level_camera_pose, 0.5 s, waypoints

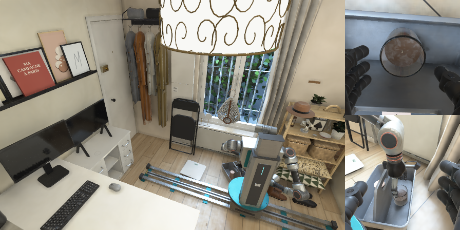R 1027 1681 1565, -39 26 88, 91 0 40, 99, tips 0 -60 145, 23 58 147, 0 58 147, -23 58 147. L 910 1925 1754, 0 100 0, 20 0 -98, 90, tips 0 54 145, 23 -53 147, 0 -53 147, -23 -53 147. Base. Camera 2060, 0 51 86, 100 1 0
R757920641461526588591500540099t500500500i500500500m500500500r500500500 L727981688500600500520500402090t500500500i500500500m500500500r500500500 B500500500

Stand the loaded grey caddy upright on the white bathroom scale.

R757920641461526588591500540100t500499500 L728970688500600500527500404068t500489500i500511500m500512500r500513500
